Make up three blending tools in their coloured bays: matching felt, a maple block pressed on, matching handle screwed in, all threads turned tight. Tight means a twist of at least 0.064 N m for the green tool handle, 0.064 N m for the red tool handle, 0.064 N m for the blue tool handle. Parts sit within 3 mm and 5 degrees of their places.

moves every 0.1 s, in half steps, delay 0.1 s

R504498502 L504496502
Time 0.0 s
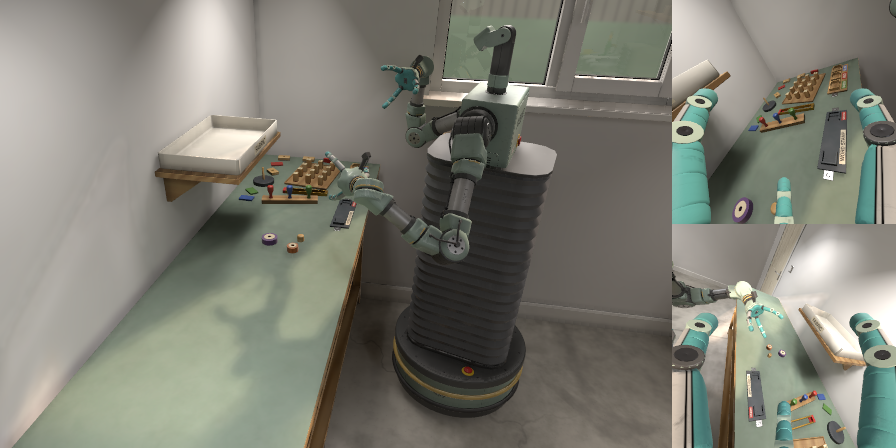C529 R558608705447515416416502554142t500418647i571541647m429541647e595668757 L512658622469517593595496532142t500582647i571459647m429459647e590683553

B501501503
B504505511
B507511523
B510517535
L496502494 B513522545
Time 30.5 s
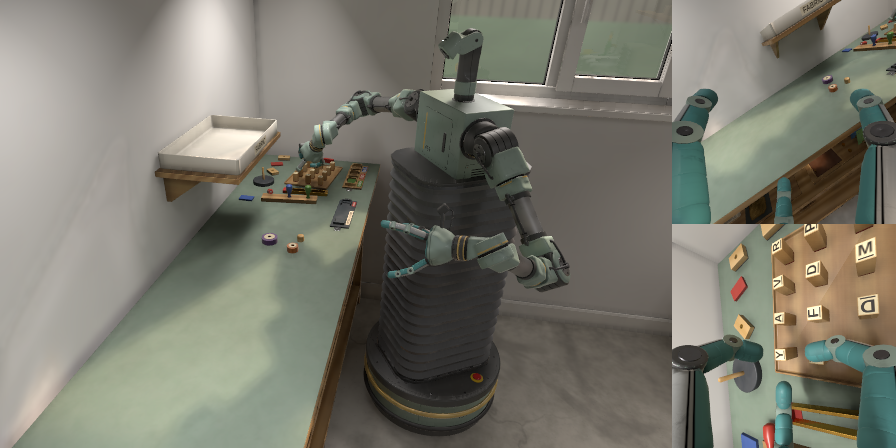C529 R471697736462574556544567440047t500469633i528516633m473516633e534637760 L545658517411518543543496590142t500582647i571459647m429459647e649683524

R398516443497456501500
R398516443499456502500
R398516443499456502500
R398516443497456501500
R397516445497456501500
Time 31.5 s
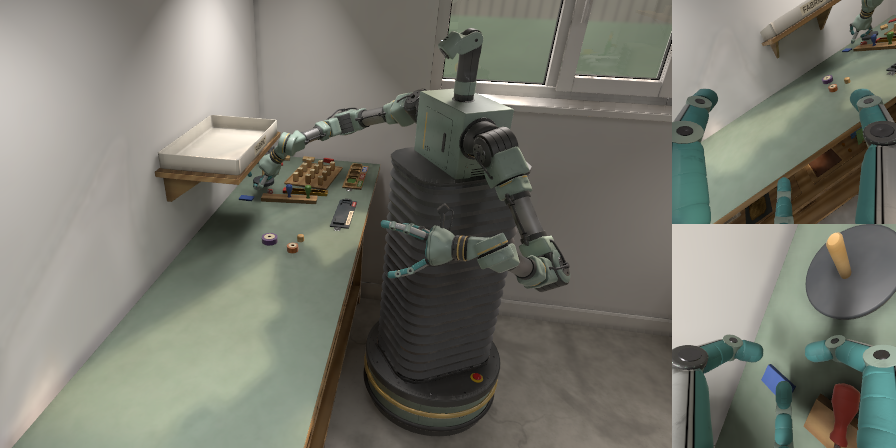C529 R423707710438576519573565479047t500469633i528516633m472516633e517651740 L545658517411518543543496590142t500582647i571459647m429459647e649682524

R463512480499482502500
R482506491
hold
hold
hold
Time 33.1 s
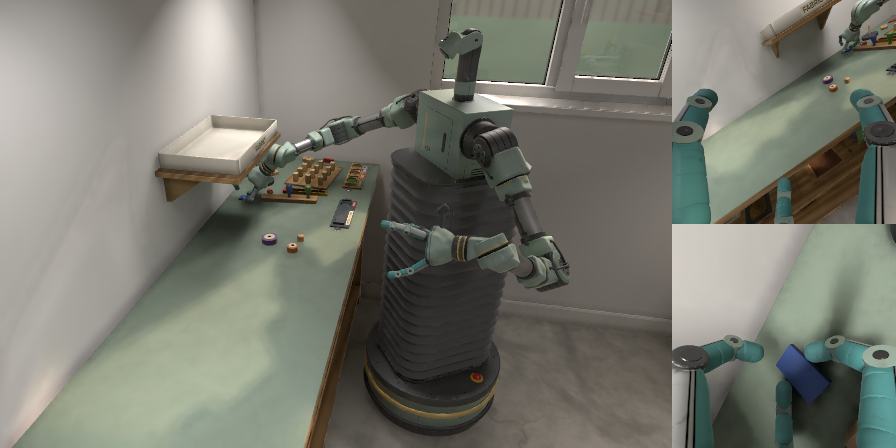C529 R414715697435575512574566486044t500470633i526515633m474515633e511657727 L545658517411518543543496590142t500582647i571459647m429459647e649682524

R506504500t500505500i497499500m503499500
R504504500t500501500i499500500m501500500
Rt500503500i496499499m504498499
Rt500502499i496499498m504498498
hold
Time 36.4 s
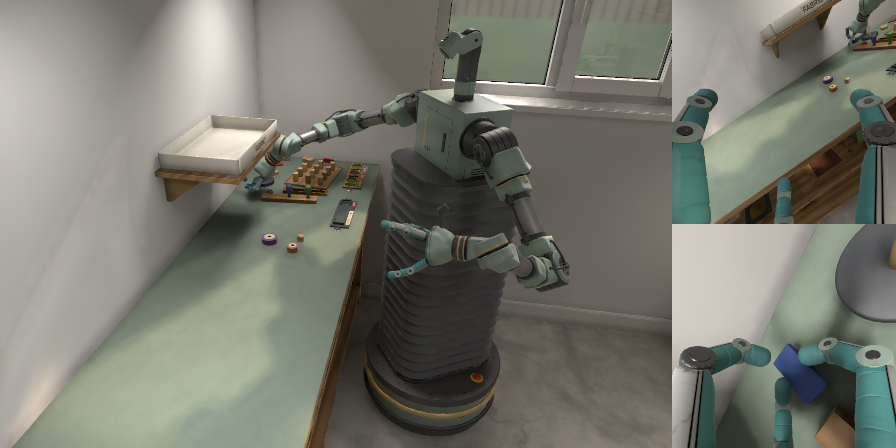C529 R420708709436575515573566483033t500477632i522512632m478512632e516652738 L545658517411518543543496590142t500582647i571459647m429459647e649682524

R596474561501538498500
R603474566501540498500
R607476567498542499500
R607478567498542499500
R607482567501544498500
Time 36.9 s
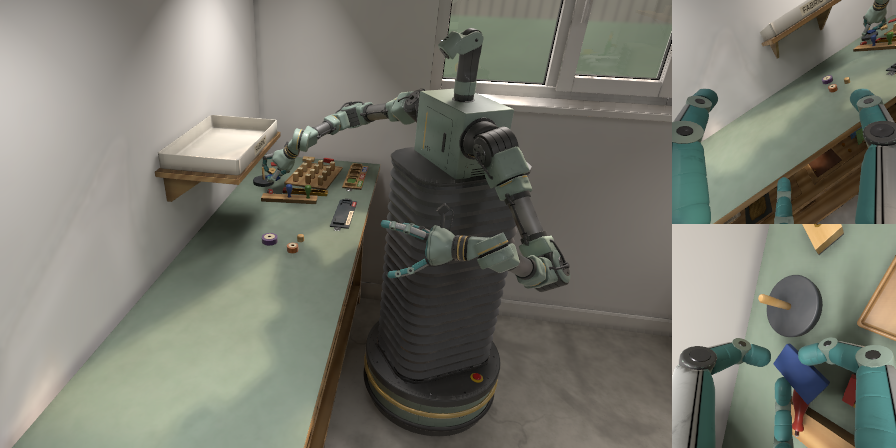C529 R441702722442575532566566463033t500477632i522512632m478512632e526645751 L545658517411518543543496590142t500582647i571459647m429459647e649682524

R607484567501544498500
R607484567501544498500
R608484568499542497500
R608486568499542497500
R608488570501544498500
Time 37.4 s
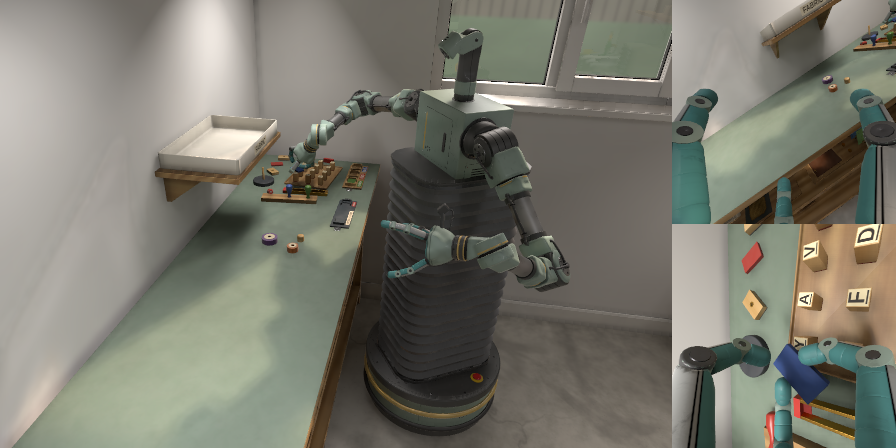C529 R466698738456575549550566444033t500477632i522512632m478512632e535635761 L545658517411518543543496590142t500582647i571459647m429459647e649682524

R606488569501544498500
R606490569501544498500
R608492570499542497500
R608494570499542497500
R608496570499544497500
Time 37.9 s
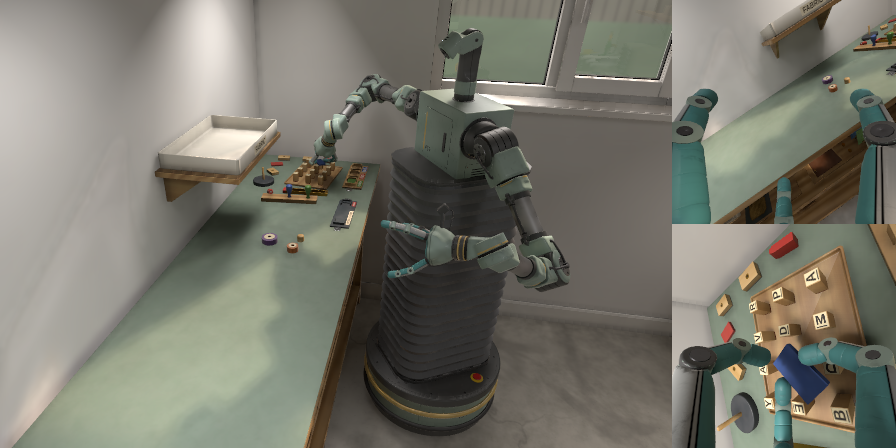C529 R491696754475576560529565430033t500477632i522512632m478512632e545621767 L545658517411518543543496590142t500582647i571459647m429459647e649682524

R606500569501544498500
R605504566500542500500e536446508
R605512566500542500500
R599520564500540500500
R589530558501536498500
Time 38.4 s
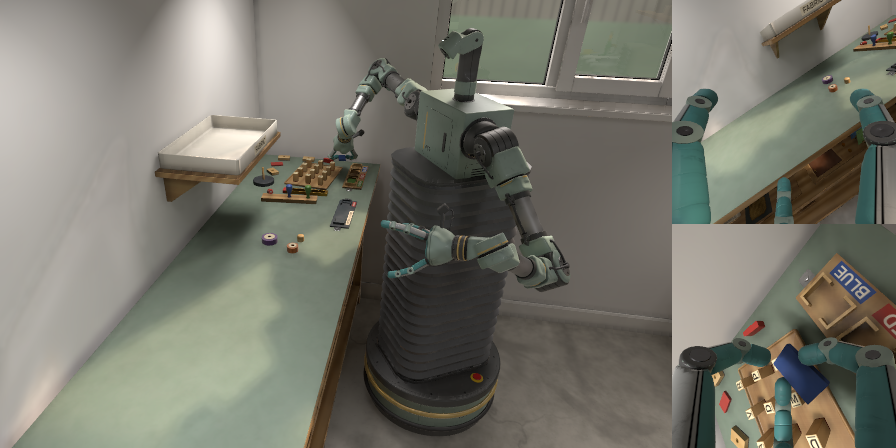C529 R515697769496576565505565424033t500477632i522512632m478512632e553606770 L545658517411518543543496590142t500582647i571459647m429459647e649682524

R571534548501528498500
R549532533498520499500
R530524521498512499500
R516514509
R508506501500502500500
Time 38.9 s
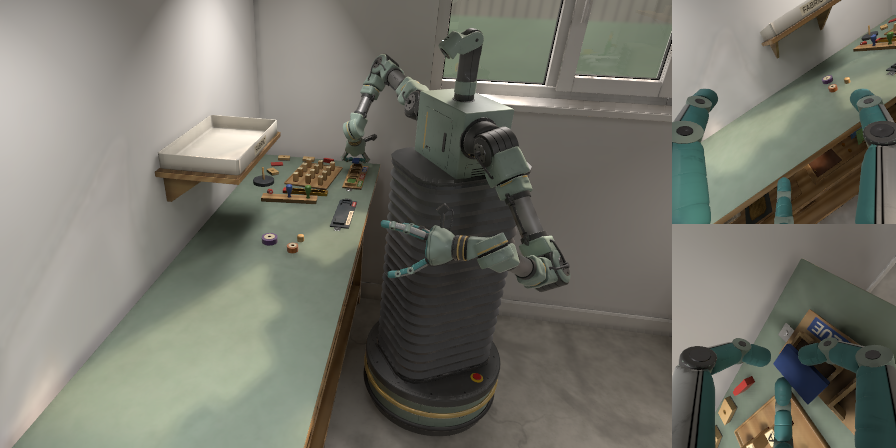C529 R531704779510576564489565425033t500477632i522512632m478512632e555603770 L545658517411518543543496590142t500582647i571459647m429459647e649682524

hold
hold
R502496501
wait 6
R502502501
R502508501
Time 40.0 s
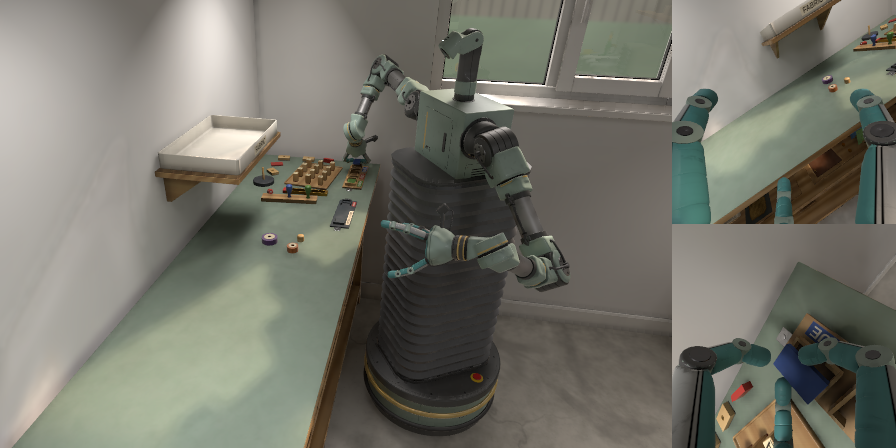C529 R532705780511576564488565425033t500477632i522512632m478512632e555603770 L545658517411518543543496590142t500582647i571459647m429459647e649682524

R502516501499498502500
R504520502
R504520502501498503500
R504520500501498503500
R503520499
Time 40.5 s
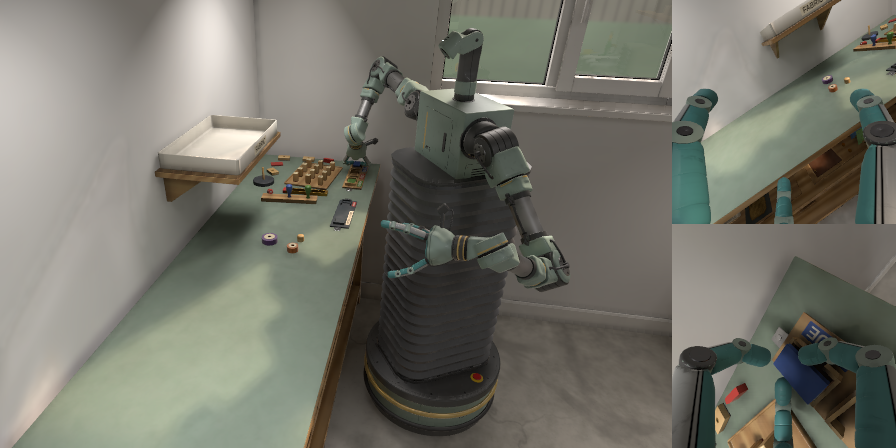C529 R532709780510576564489565425033t500477632i522512632m478512632e554606770 L545658517411518543543496590142t500582647i571459647m429459647e649682524

R503518499
R502514501
R502512501
hold
hold
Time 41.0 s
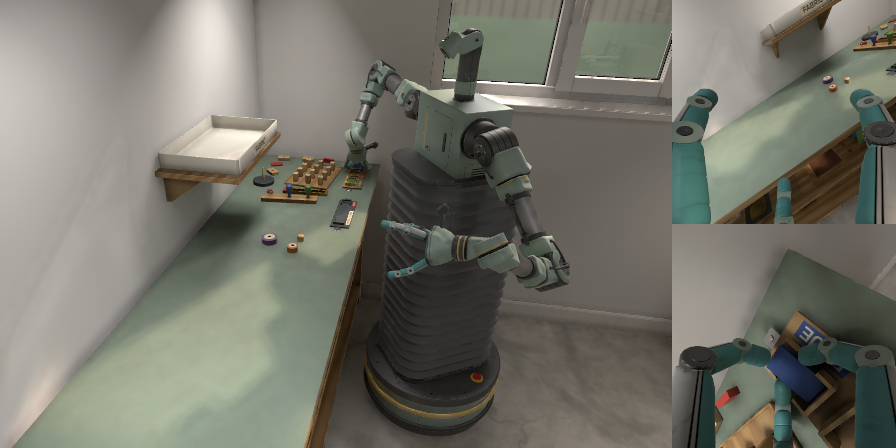C529 R532713780509576564489565425032t500477632i522511631m478511631e552609770 L545658517411518543543496590142t500582647i571459647m429459647e649682524

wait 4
R502498501
R502496501
R503496499
R503496499
R503498499
R503500499
R503502499
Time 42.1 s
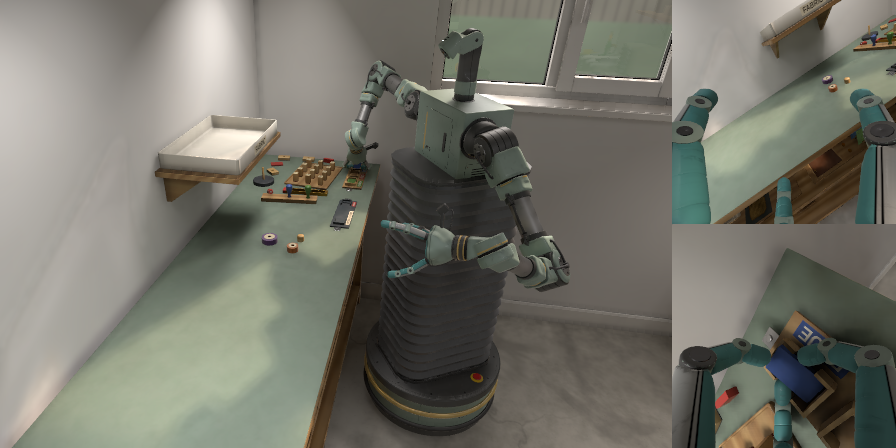C529 R532713780509576564489565425032t500477632i521511631m478511631e552609770 L545658517411518543543496590142t500582647i571459647m429459647e649682524

hold
hold
R502500501
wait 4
R502494501
R502488501
R502478501
R502472501
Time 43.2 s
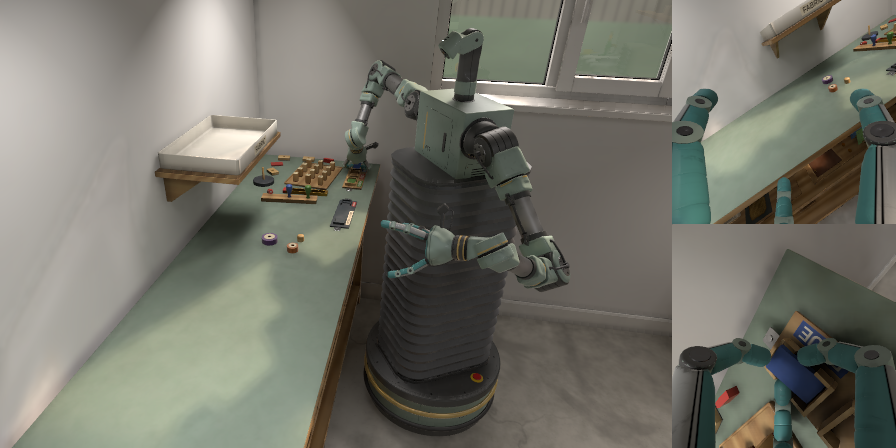C529 R532712780509576564489565425032t500477632i521511631m478511631e552609770 L545658517411518543543496590142t500582647i571459647m429459647e649682524

R503468499
R503468499
R503472499
R502478501
R502486501
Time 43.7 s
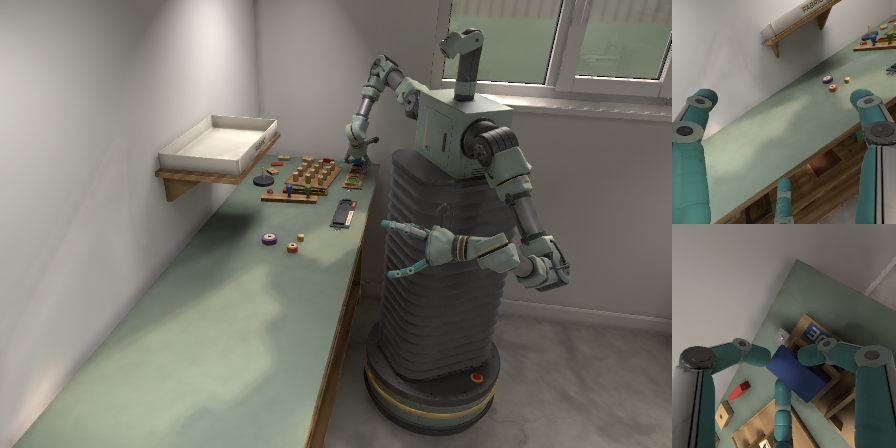C529 R532706779509576564489565425032t500477632i521512631m478511631e554604770 L545658517411518543543496590142t500582647i571459647m429459647e649682524

hold
hold
hold
R502498501
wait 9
R500502500493500501500
R500508500486500503500
R499514502475502507500
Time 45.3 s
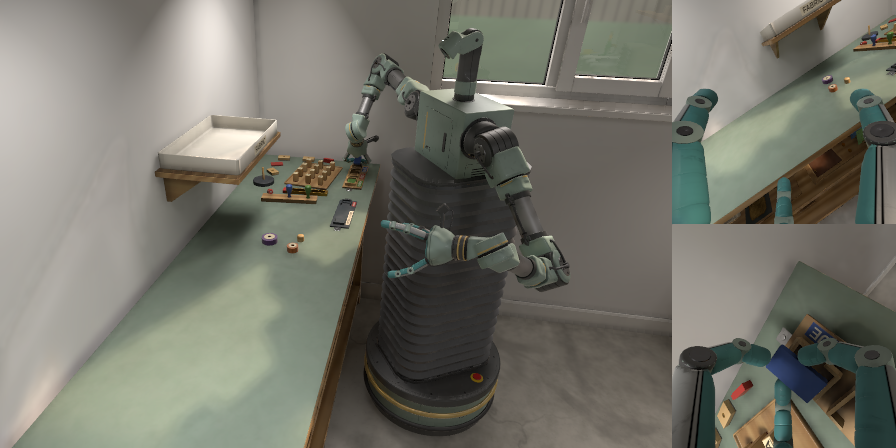C529 R532705779509577563489564424032t500477632i522512631m478511631e555602770 L545658517411518543543496590142t500582647i571459647m429459647e649682524

R498518504468502509500e529476503
R497520503468500509500
R497520503474500507500
R500520500483500504500
R500518500
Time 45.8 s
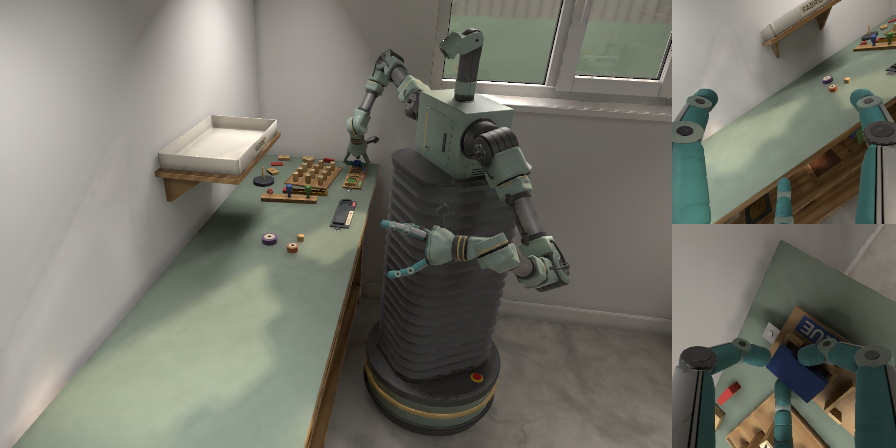C529 R531710779505589546485546413032t500477632i522512631m478511631e560598770 L545658517411518543543496590142t500582647i571459647m429459647e649683524

R501520498
R502518501
R503516499
R502510501
hold
